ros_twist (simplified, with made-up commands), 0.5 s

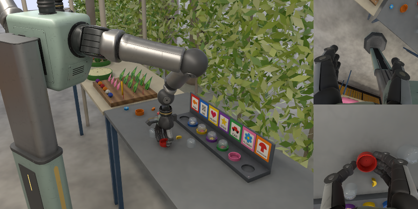R 334 -347 26, 1 3 -100, 50 87 3, 47, tips 0 -31 145, 23 26 146, 0 34 147, -23 26 146. L 299 261 460, -1 -1 -100, 1 -100 1, 126, tips 0 76 145, 23 -74 147, 0 -74 147, -23 -74 147. Base. Camera -659 -998 780, 74 52 -43, 57 -82 -2

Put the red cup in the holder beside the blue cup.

right_twist: {linear: {x: 0.065, y: 0.011, z: 0.127}, angular: {x: 0.00, y: 0.00, z: 0.16}}
right_gripper: {position: 0.032}
right_thumb: {thumb_x: 0.000, thumb_y: 0.002, thumb_z: 0.000}
right_index: {index_x: 0.000, index_y: 0.000, index_z: 0.000}
right_middle: {middle_x: 0.000, middle_y: -0.002, middle_z: 0.000}
right_ring: {ring_x: 0.000, ring_y: -0.002, ring_z: 0.000}
left_twist: {linear: {x: 0.000, y: 0.000, z: 0.000}, angular: {x: 0.00, y: 0.00, z: 0.00}}
left_gripper: {position: 0.126}
left_thumb: {thumb_x: 0.000, thumb_y: 0.000, thumb_z: 0.000}
left_index: {index_x: 0.000, index_y: 0.000, index_z: 0.000}
left_middle: {middle_x: 0.000, middle_y: 0.000, middle_z: 0.000}
left_ring: {ring_x: 0.000, ring_y: 0.000, ring_z: 0.000}
cmd_vel: {linear: {x: 0.000, y: 0.000}, angular: {z: 0.000}}
